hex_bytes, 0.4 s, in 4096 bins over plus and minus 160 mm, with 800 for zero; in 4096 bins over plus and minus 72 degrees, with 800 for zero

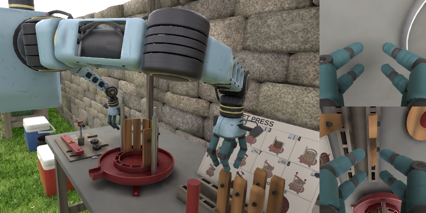R 191 291 607, 0 100 0, -82 0 -57, 20, tips 19 -18 131, 19 18 131, -19 18 131, -19 -18 131. L -230 428 1351, 16 97 20, 62 -26 74, 26, tips 19 21 131, 19 -21 131, -19 -21 131, -19 21 131. Base. Camera 493, 1 22 98, 100 -3 0

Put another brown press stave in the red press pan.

80E8099A2800800800D1C800800800800800800800800800800800800800800800800800800C4F800800800800800800800800800800800800800800800
